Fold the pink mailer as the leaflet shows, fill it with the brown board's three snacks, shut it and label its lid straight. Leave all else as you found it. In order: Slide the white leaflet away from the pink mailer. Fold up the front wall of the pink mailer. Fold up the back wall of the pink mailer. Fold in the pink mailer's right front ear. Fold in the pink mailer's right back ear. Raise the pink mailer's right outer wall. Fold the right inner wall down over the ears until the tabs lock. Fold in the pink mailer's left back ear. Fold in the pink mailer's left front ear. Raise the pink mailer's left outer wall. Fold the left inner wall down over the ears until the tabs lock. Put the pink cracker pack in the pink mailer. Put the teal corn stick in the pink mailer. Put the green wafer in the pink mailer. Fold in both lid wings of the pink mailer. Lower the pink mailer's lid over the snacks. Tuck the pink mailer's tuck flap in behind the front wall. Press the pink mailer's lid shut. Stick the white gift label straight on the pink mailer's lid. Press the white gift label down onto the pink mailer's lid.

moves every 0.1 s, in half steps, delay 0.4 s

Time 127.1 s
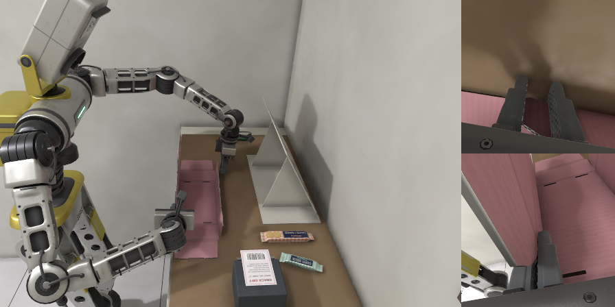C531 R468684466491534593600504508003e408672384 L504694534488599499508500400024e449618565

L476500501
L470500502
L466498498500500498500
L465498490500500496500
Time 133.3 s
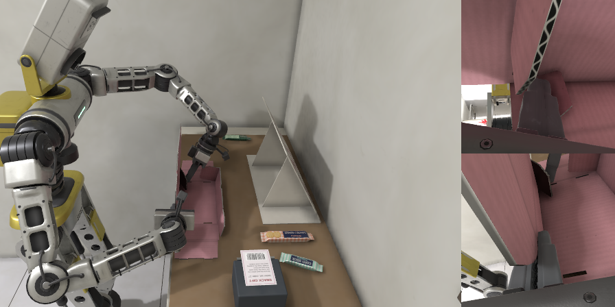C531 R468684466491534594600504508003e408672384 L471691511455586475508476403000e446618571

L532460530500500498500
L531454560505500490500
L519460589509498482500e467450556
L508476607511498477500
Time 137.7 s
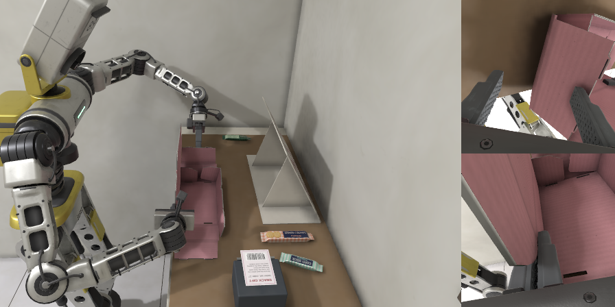C531 R468684466492534594600504507003e408672384 L480677537503573432506432427072e415615604

L504522466496508508500
L503522476502506506500
L503516488504504504500
hold
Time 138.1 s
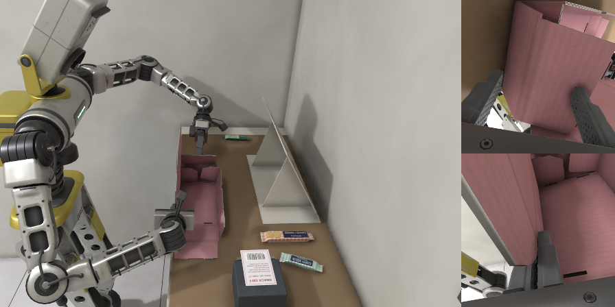C531 R468684466492534594600504507003e408672384 L481678524495565424505424435073e423619599

hold
hold
L500502500502500500467
hold
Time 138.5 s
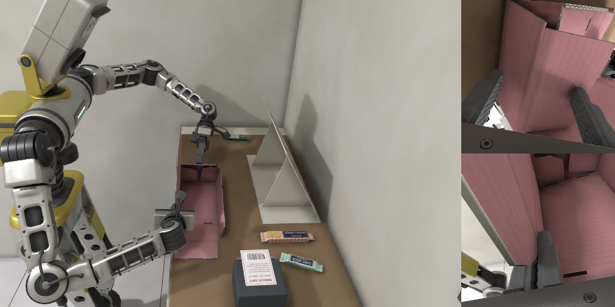C531 R468684466492534594600504507003e408672384 L482681519489564424506424435073e428622594

hold
L500500500500500500500
L502500496504502502500
L503502490514504505500
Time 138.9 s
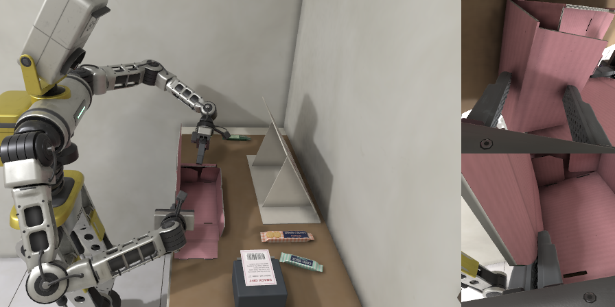C531 R468684466492534594600504507003e408672384 L482681519489565424506425435042e428622594

L503502484520506507500
L503502482520506509500
L501504486523506511500
L497506490533508516500
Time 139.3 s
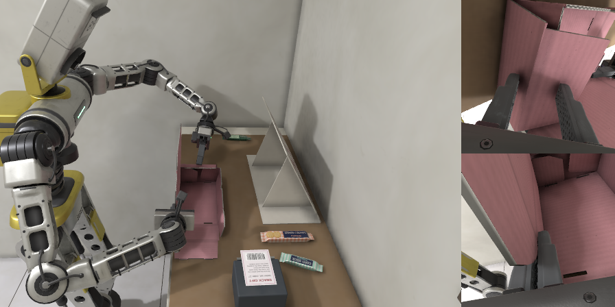C531 R468684466492534594600503507003e408672384 L482681519487566426506426433040e429621594

L494510492539510518500
L492514494541510520500
L488516495539510522500
L482518495535508524500
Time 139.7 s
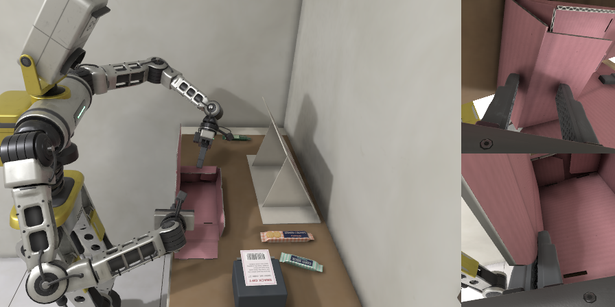C531 R468684466492534594600503507003e408672384 L482681516479577439507439421040e435617588

L480520497533506524500
L480520497533506524500
L482518499529506522500
L482518499523504521500
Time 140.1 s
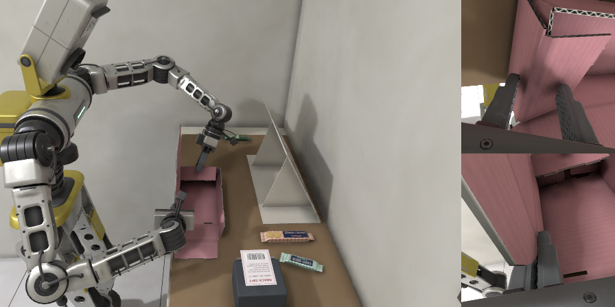C531 R468684466492534594600503507003e408672384 L481682515464586465508465407040e444611575

L482518499519502521500
L484518499517502519500
L486516501513500515500
L490512501508500508500
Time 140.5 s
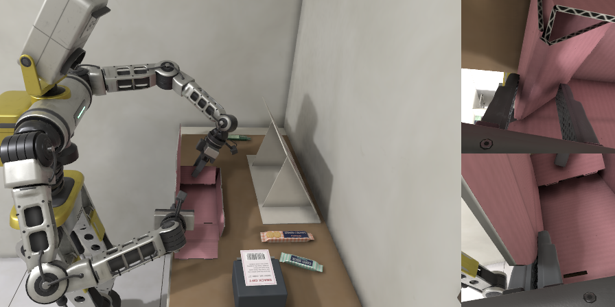C531 R468684466492534594600503507003e408672384 L477685514449585485509488401040e450612562

hold
hold
hold
hold
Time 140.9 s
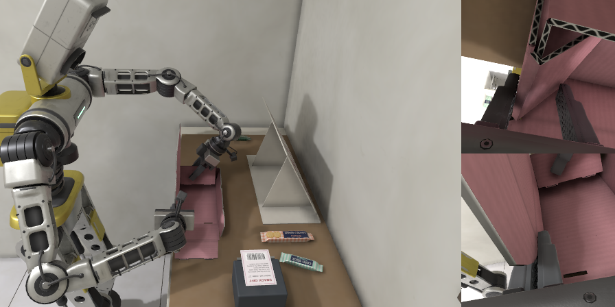C531 R468684466492534594600503508003e408672384 L475687514439579494509499400041e452616554

hold
L493516510500500500490
L491526516500500500490e500504508
L493526516502500502488
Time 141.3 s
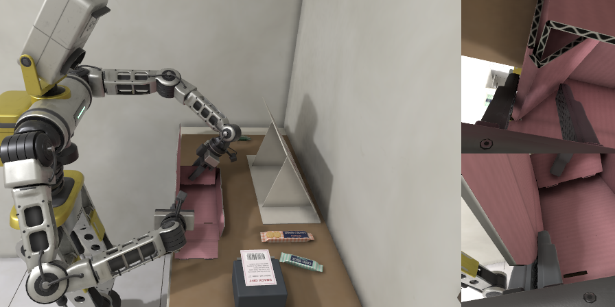C531 R468684466492534594600503508003e408672384 L475687514439579494509500400041e452616553

L493528514
L493526512
L493526512
hold
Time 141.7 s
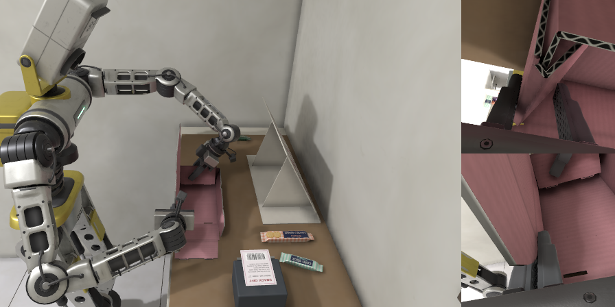C531 R468684466492534594600503508003e408672384 L474689515439579494509499400033e452616554

hold
L493514516504500500490
L493506520
L493500520506500500490
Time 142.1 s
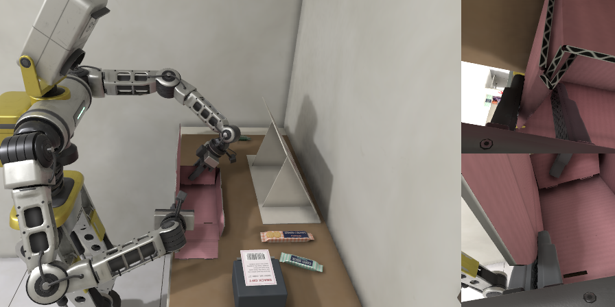C531 R468684466492534594600503507003e408673384 L474689515439579493509498400030e452617554

L497496518506500500490
L501494516504500500490
R500504494 L501494512504500500490
L501496512504500500490
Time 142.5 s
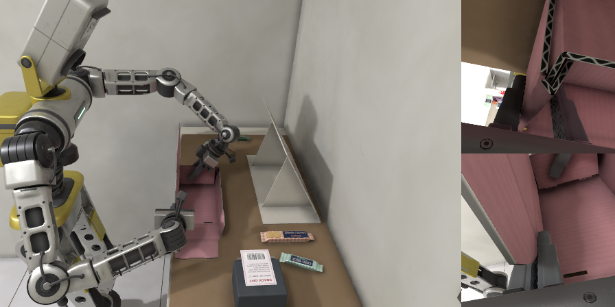C531 R468684467491534594600503508003e408673384 L473690516439579493509498400026e452616555

L501498510
hold
hold
hold
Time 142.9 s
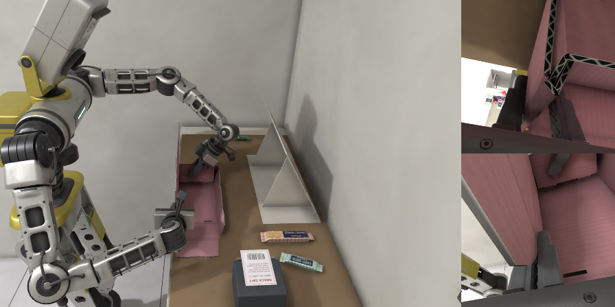C531 R468684467491533594600503508003e408673384 L473688517439579494509499400023e451615556

L502500508502500500490
L502502508502500500510
L502508498500500500505
L502518492
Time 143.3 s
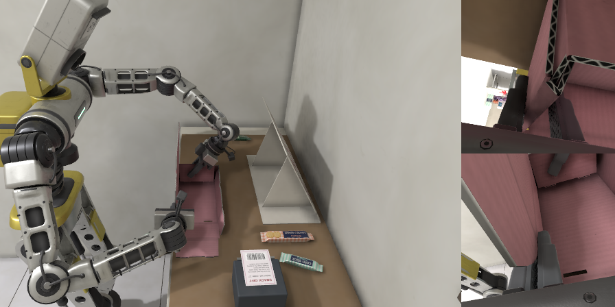C531 R468684467491533594600503508003e408673384 L473688518439579494509499400022e451615556

L502520494502500500500
L500522498
hold
L500514500
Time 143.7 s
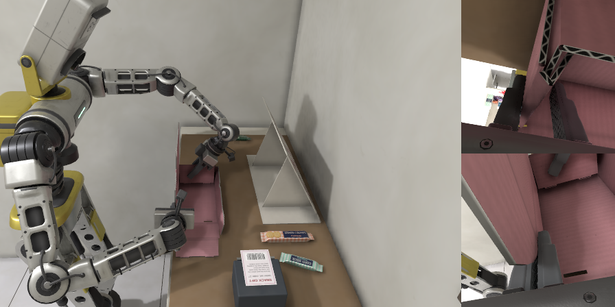C531 R468684467491534593600503508003e408673384 L473689517439579494509499400028e452615556

hold
hold
hold
hold
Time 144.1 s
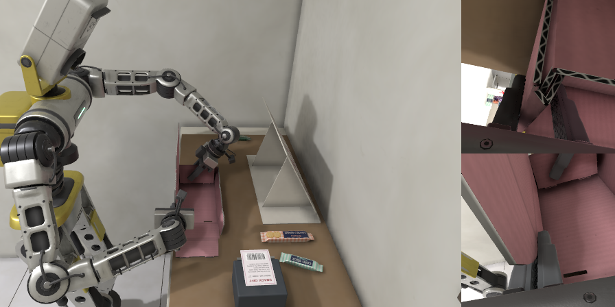C531 R468684467491534593600503508003e408673384 L473691517438579494509499400028e452617554

hold
L498506502502500500490
L498504508502500500490
L500498508500500500490
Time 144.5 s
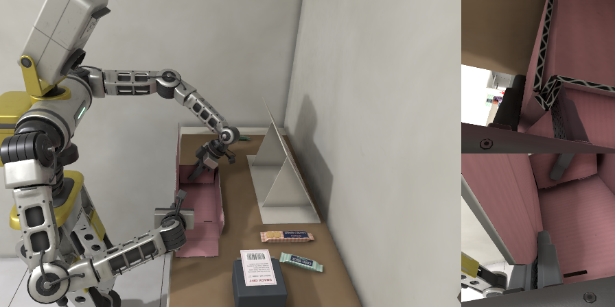C531 R468684467491534593600503508003e408673384 L474691517439579494509499400028e452617554

L499494510502500500490
L500492508502500500490
L500490506
hold
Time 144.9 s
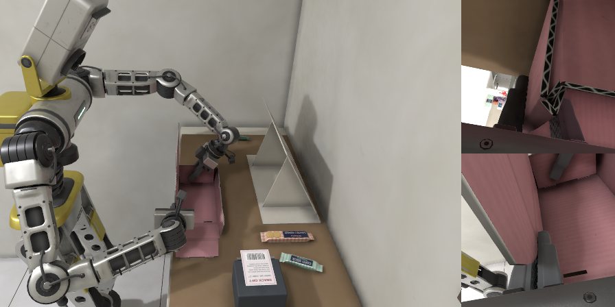C531 R468684467491534594600503508003e408673384 L473691518439579494509499400020e452617555

hold
L502498504
hold
hold
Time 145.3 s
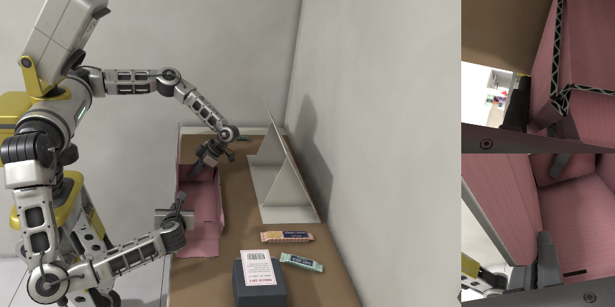C531 R468684467491533594600503508003e408673384 L473690518439579494509500400016e451616556

hold
hold
L500502492500500500514
L501508484
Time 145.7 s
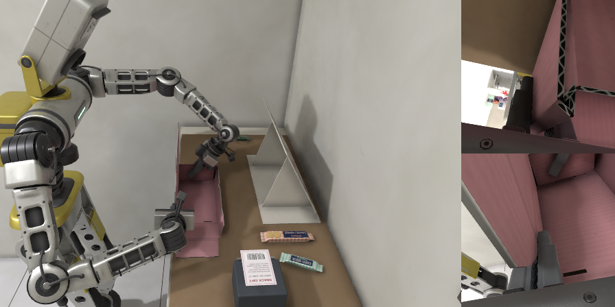C531 R468684467491533594600503508003e408673384 L473690518439579495509500400012e451616556

L501514488
L500514498
L500510500
hold
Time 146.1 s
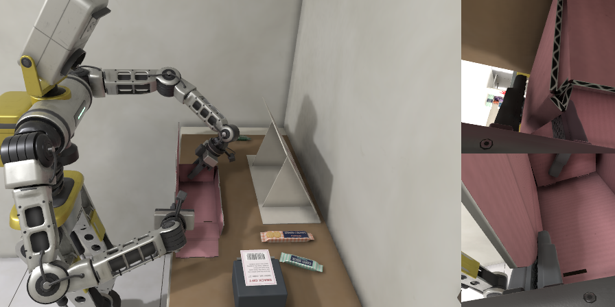C531 R468684467491534594600503508003e408673384 L473690517439579495509500400026e452616555

L500502500
hold
L500500500500500500490
L500500504500500500490
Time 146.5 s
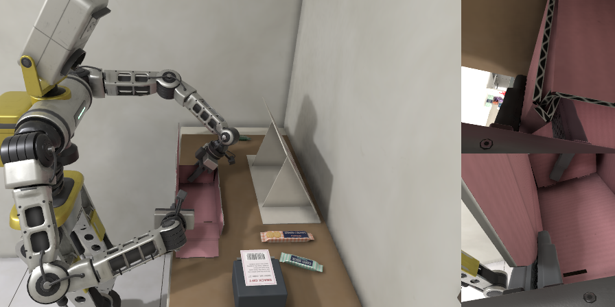C531 R468684467491535593600503508003e408673384 L473692517439579495509500400026e452618554

L500498504498500500490
L500494506
L500490504
L500486504
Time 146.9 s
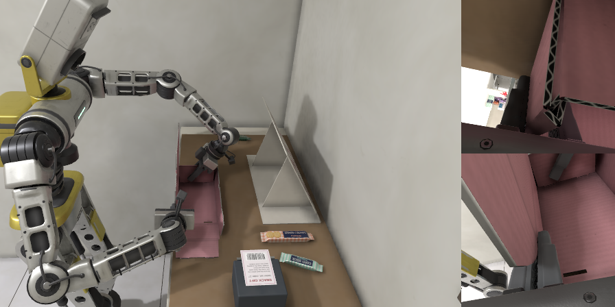C531 R468684466491535593600503508003e408673384 L473692517439579495509500400017e452618554

L500486504
L500488500500500500497
L500494500500500500506
hold
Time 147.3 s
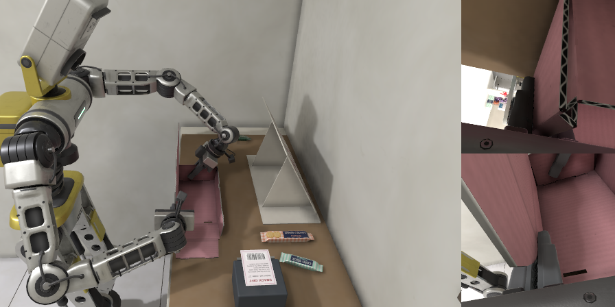C531 R468684466491533594600503508003e408673384 L473691518439579495508500400010e452617556

hold
hold
hold
L502510500
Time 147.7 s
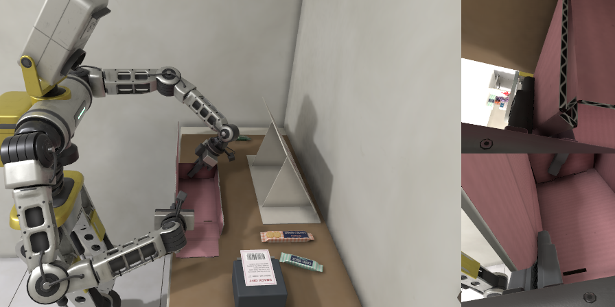C531 R468683467491533594600503508003e408673384 L473689519439579496508501400010e451616556

L502522500
L502528498
L500528498
L500526498
L498532498
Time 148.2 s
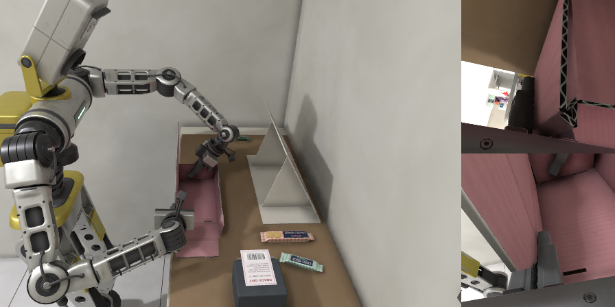C531 R468684467491535593600503508003e408673384 L473691519439579495508501400010e451616556

L498536498
L496536498
L494536498
L494538498
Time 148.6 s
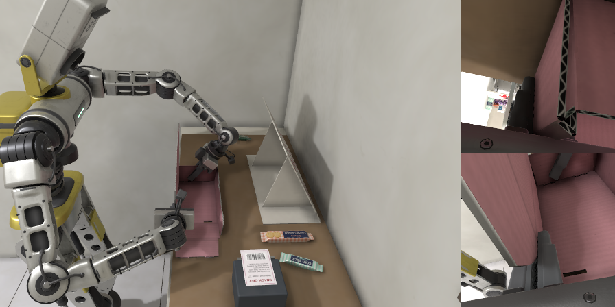C531 R468684467492535593600503508003e409673384 L474694519440580495508500400010e452618555

hold
hold
hold
hold
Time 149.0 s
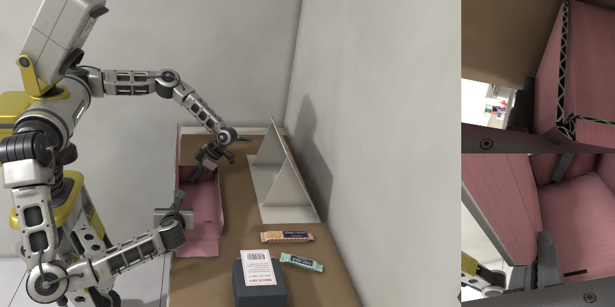C531 R468684467492535593600502508003e408673384 L474695519444582495508500400009e451618556

hold
L490524497
L490516497
L490504497
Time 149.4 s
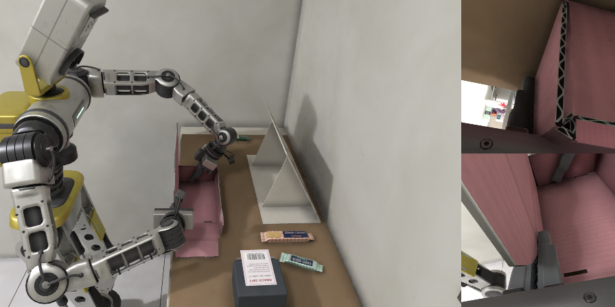C531 R468684467492535593600502508003e408673384 L474695519444583495508500400009e451618556

L492492498
L492486498
L496484498
L498486498
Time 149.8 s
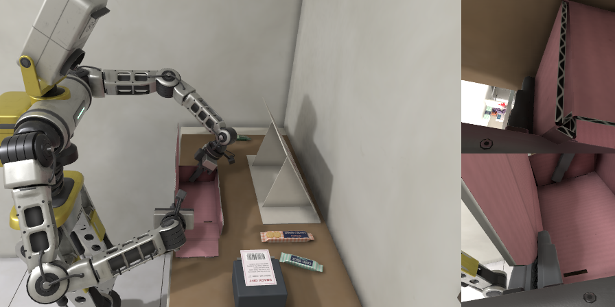C531 R468684467492535593600503508003e408673384 L474695519444583496508500400010e451618556

L498494500
L498508500
L500520500
L500528500
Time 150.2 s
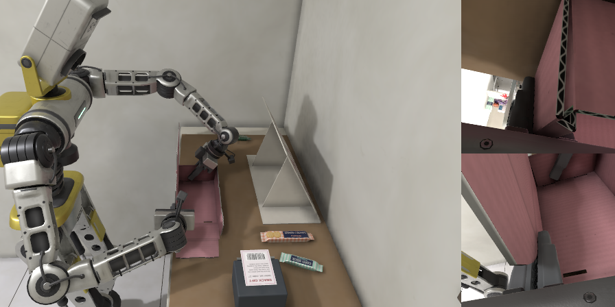C531 R468683466491533594600503508003e408673384 L474692518440580496508501400010e451618556

L500528500
L498534500
L498536500
L496536500
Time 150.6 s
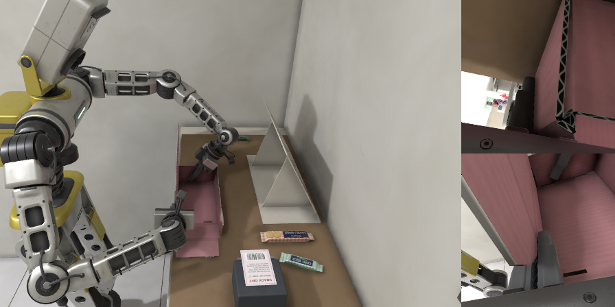C531 R468684467491535593600503508003e408673384 L473693519440580495509500400009e451618556

L496536500
L494534500
hold
hold
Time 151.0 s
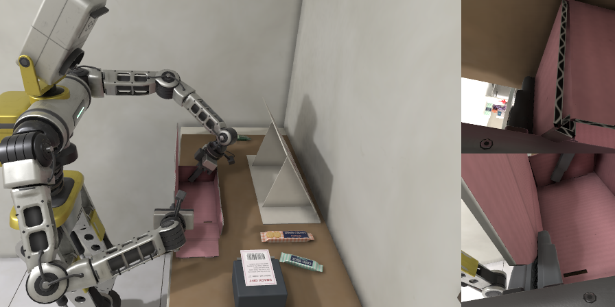C531 R468684467492535593600502508003e408673384 L474695519443582495508500400010e451619556

R506504500500500500500
hold
hold
hold
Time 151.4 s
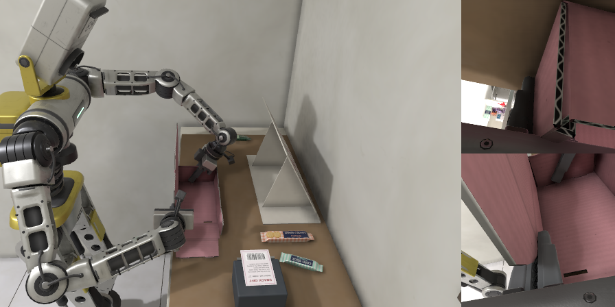C531 R468684467492535593600502508003e408673384 L474695519444583495508500400010e451618556

hold
hold
hold
hold
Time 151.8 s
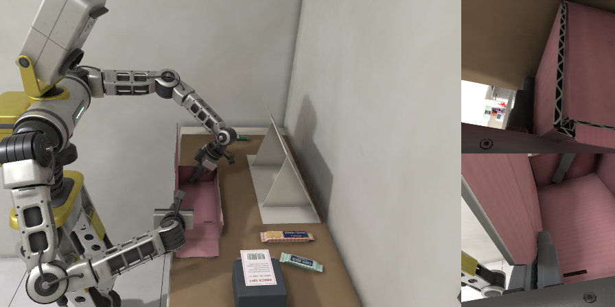C531 R468684467492535593600501508003e408673384 L474695519444583495508500400010e451618556

R506504500500500502517 L492518500
L492506502
L492502502
R502500498498500500500
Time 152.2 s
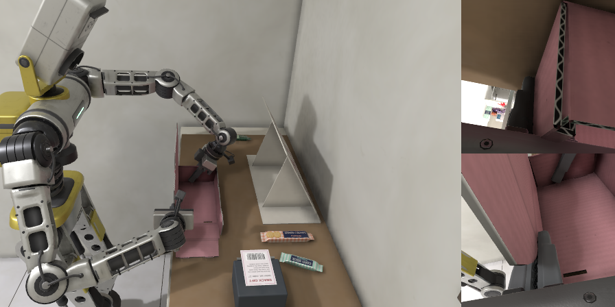C531 R468684467492535593600501508003e408673384 L474695519444583495508500400010e451618556

R503504480490500499500
R506512460480500499500
R511514453474500497500
R511516453472500494500
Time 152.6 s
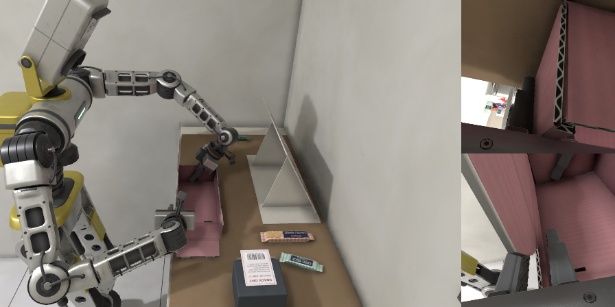C531 R468684466491535593600502508020e408673384 L474694519441581495509500400010e451618556

R511516453474500495500
R513516455474498497500
R526518471470496498500
R538518492468494500500
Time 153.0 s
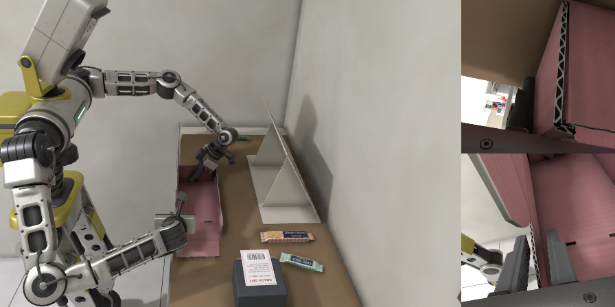C531 R470686458492549587600501508020e410669380 L474694519441581495509500400009e451619556

R541512512472490504500 L494510502
R535506526474486507500
R522502537475478511500
R512502543477474515500 L494510502
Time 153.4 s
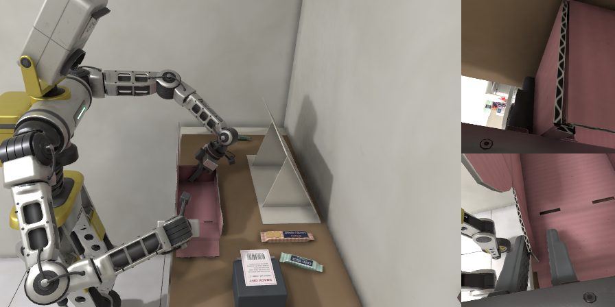C531 R474690451492567574600501510020e413663376 L474694519441581495509500400010e451619556

R506502544481476513500
R502502544487480509500
R496504544494482508500
R490504543495486510500
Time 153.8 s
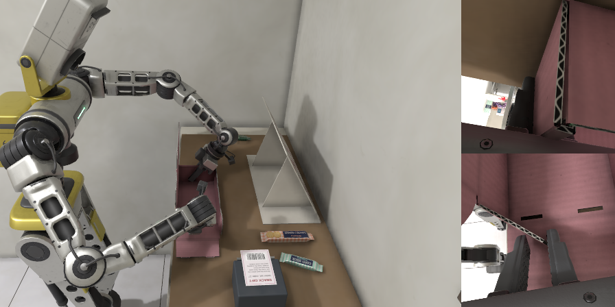C531 R480691456478579558597511522021e430662386 L474694519441581495508500400009e451619556

R480504539497488510500
R474502533500488508500
R471502524500490506500e504498506
R471500516498494504500e502492492
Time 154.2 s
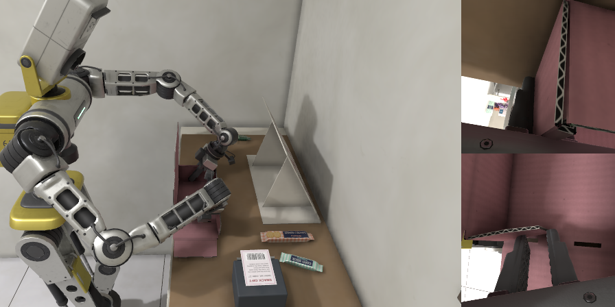C531 R480691465464582545591520536020e441659398 L474694519441581496508500400010e451618556

R482500507e500494492
R498496500
R519478485
R536460470e521468491
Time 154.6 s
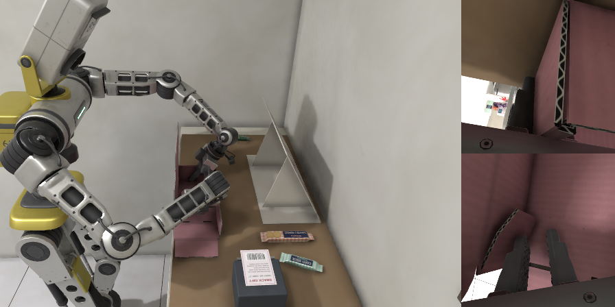C531 R474691471456580541587526542020e444659403 L474694519441581495508500400009e451619556

R529470476e517472491
Re506488496
R502500500
hold
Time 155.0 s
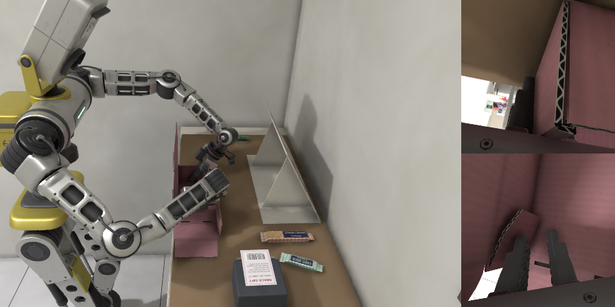C531 R475688470456580540587526543020e445657402 L474694519441581495508500400009e451619556

hold
hold
R502502500
hold
R504502502
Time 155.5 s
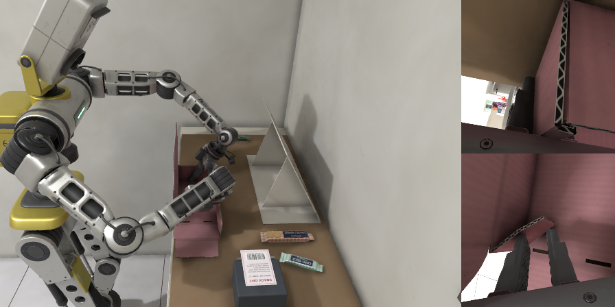C531 R478685467456580540587526543020e447653401 L474694519441581495509500400009e451619556

R502502502
hold
hold
hold
R516486495511472485480e514476497
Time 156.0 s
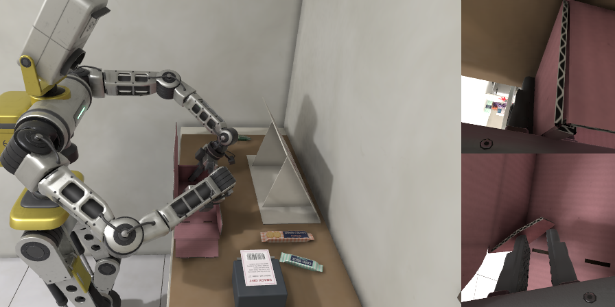C531 R478685468456580540587526543020e447653401 L474694519441581495509500400009e451619556

R531470490524444469500e524460499
R535470488528430462500e522462503
R531478488528424462500e520462501
R533482488528422462500e520466505
R535486488528422462500e516474509
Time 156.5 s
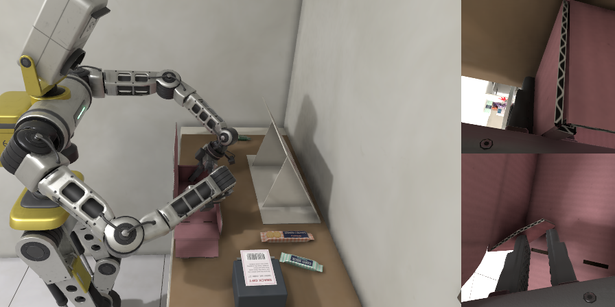C531 R479684467456581539584521551006e448652401 L474694519441581495509500400009e451619556

R535490488526418463500
R537490486526418465500
R537492488524418465500
R537494488524416467500
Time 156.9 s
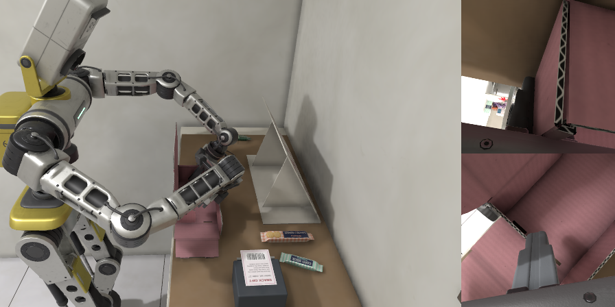C531 R486678464460585534545486588000e453643401 L474694519441581495509500400009e451619556

R539498486522414469500
R539500486522414469500
R537502486520414471500
R537504486518414473500
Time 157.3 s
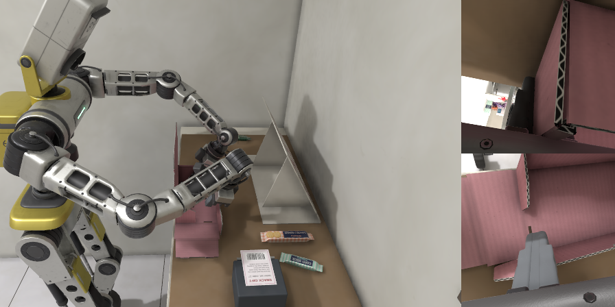C531 R494676462465589528480464591000e456639405 L474694519441581495509500400009e451619556

R539506486517412475500
R537512486517412477500
R533516488515410479500e507480516
R531520488513410479500
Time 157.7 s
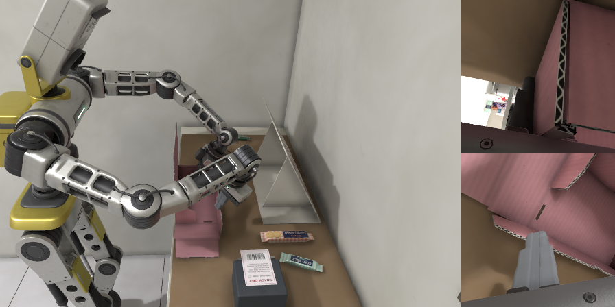C531 R502676458470593521423463553000e458635409 L474694519441581495509500400009e451619556

R527526489513410481500
R521534491511410483500
R510536493509408482500
R502536496509408484500
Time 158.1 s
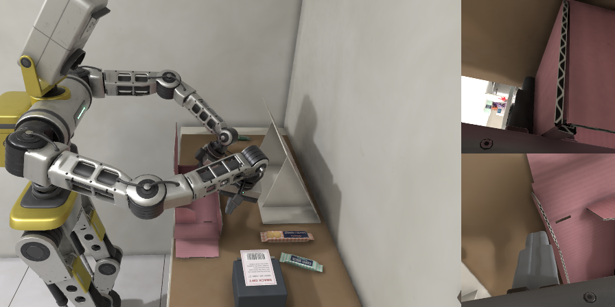C531 R509678455475596514404476488000e460631413 L474694519441581495509500400009e451619556

R494538498507408488500
R490538501507410490500
R480542503504418492500
R474544503504430494500e489516473
